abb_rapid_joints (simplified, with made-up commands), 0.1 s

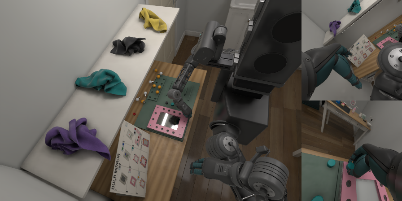R joints 58 41 -98 112 94 -72 -93, 252 -96 56, 0 0 -100, -94 35 0, 17, tips 14 31 124, 24 64 125, 6 62 124, -10 40 61. L joints 112 134 -24 138 142 -114 23, 72 374 574, 0 0 -100, -100 0 0, 96, tips 15 12 123, 21 -106 124, 4 -106 125, -13 -107 122. Torso joints 661. Base. Camera 159 537 1250, 28 -47 -84, -93 -36 -11
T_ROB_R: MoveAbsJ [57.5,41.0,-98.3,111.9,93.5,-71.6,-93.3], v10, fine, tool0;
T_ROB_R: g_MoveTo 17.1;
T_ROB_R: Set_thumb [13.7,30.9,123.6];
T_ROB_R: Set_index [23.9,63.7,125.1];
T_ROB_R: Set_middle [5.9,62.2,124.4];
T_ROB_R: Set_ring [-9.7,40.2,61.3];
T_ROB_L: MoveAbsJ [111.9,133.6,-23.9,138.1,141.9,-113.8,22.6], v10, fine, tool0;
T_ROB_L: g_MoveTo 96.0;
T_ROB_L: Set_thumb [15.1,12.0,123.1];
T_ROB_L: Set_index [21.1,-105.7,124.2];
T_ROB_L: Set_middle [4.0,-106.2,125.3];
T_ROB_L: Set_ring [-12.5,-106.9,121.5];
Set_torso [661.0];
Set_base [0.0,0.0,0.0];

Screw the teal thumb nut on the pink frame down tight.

T_ROB_R: MoveAbsJ [53.7,50.5,-96.5,118.4,88.5,-55.6,-72.2], v400, fine, tool0;
T_ROB_R: g_MoveTo 2.0;
T_ROB_R: Set_thumb [17.5,44.5,119.8];
T_ROB_R: Set_index [22.7,56.8,123.3];
T_ROB_R: Set_middle [5.8,58.0,122.7];
T_ROB_R: Set_ring [-9.7,40.2,58.8];
T_ROB_L: MoveAbsJ [111.8,133.6,-23.9,138.1,142.0,-113.8,22.6], v10, fine, tool0;
